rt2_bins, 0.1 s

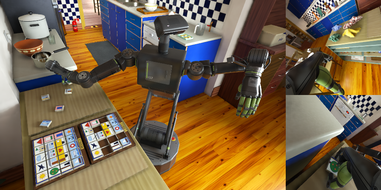R 114 -702 10, 1 0 -100, -94 34 -1, 33, tips 15 14 109, 15 80 110, 7 44 74, -10 40 66, -21 39 59. L 326 430 311, 0 0 -100, -100 0 0, 96, tips 15 12 123, 21 -106 124, 4 -106 125, -13 -107 122, -28 -104 102. Base. Camera 1016 185 813, -75 -23 -62, -32 95 4

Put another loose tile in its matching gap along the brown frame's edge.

0 128 128 128 128 128 128 188 128 128 128 128 128 128 128 128 128 128 128 128 128 128 128 128 128 128 128 128 128 0 128 128 128 128 128 128 128 128 128 128 128 128 128 128 128 128 128 128
